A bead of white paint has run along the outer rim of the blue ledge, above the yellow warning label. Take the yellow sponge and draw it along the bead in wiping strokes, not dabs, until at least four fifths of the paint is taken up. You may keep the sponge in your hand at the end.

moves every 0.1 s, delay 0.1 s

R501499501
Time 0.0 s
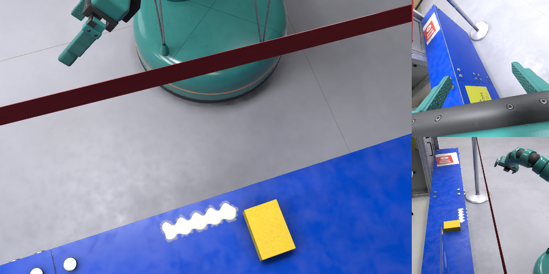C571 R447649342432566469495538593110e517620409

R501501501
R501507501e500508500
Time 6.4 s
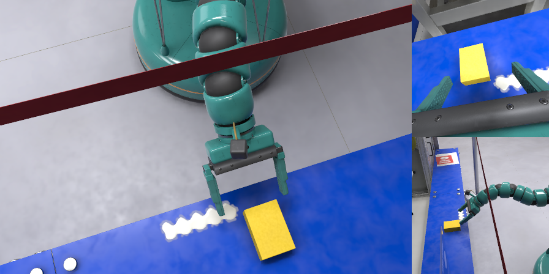C571 R524694284525562426405499468110e511659387

R517510486500499499491e507492485
R515512484e503494484
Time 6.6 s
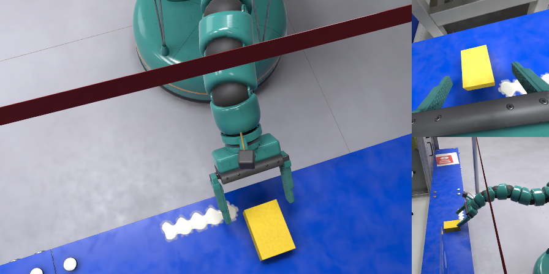C571 R528696280526562426405500467110e513657384

R512514485500500500481e500494482
R508513487e497495484
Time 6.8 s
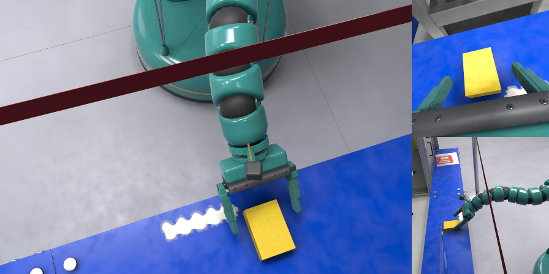C571 R531699276525562426405500468105e513656380

R505511490500499500479e494498486
R503508493
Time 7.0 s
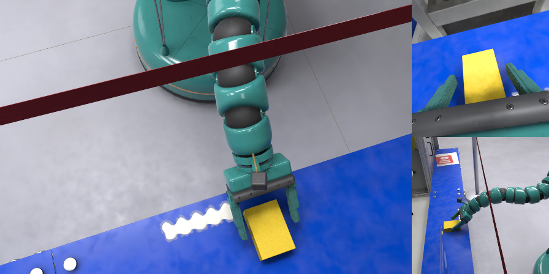C571 R532702274525562426405500467084e512655377

R502507496
hold
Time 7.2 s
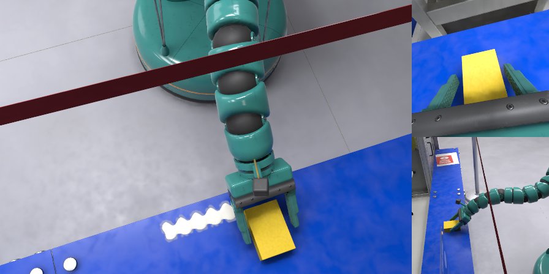C571 R532704273526563426406500467084e511656375

R500500500
hold
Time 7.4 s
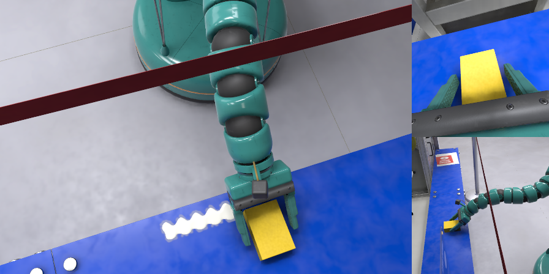C571 R532704273526562426406500467084e511656375

R500499501500500500460
R500499501500500500460
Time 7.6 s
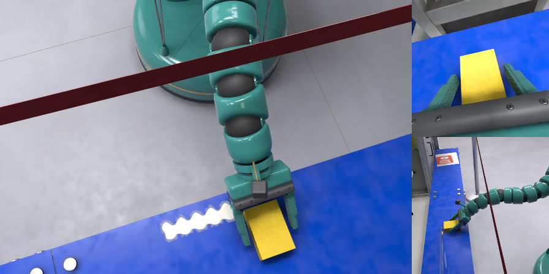C571 R532704273526562426406500467084e510656375

R501499501500500500460
hold
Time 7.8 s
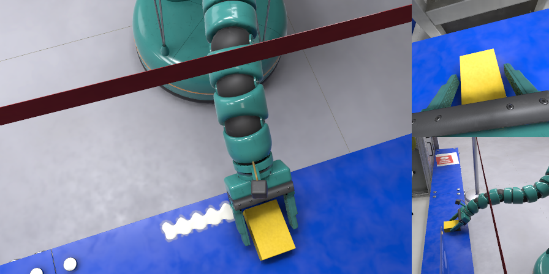C571 R532704273526563426406500467083e510656375

hold
R500499501500500500481
